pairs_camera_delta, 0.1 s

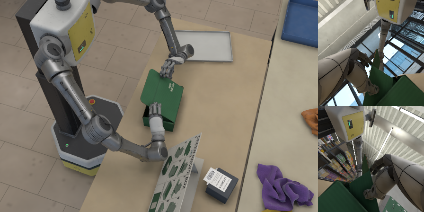R -15 29 1858, 11 -54 84, -18 -84 -52, 60, tips 12 12 134, 25 88 136, 6 88 135, -12 83 132. L 36 -155 1979, -33 93 -14, 36 26 90, 72, tips 11 -7 134, 25 -94 136, 7 -95 135, -11 -95 131. Base. Camera 1713, 1 -55 -83

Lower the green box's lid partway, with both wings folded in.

R: position x=-3 y=+2 z=+6 rotation rx=-1.2 ry=+1.0 rz=-3.3 grip=-3 thumb thumb_x=+0 thumb_y=+1 thumb_z=+0 index index_x=+0 index_y=-2 index_z=+0 middle middle_x=+0 middle_y=-1 middle_z=+0 ring ring_x=+0 ring_y=-1 ring_z=+0 | L: position x=-3 y=+3 z=+5 rotation rx=+0.1 ry=+3.2 rz=+0.5 grip=-2 thumb thumb_x=+0 thumb_y=-2 thumb_z=+0 index index_x=+0 index_y=+0 index_z=+0 middle middle_x=+0 middle_y=+0 middle_z=+0 ring ring_x=+0 ring_y=+0 ring_z=+0 | base forward=+0 left=+0 turn_left=+0.0
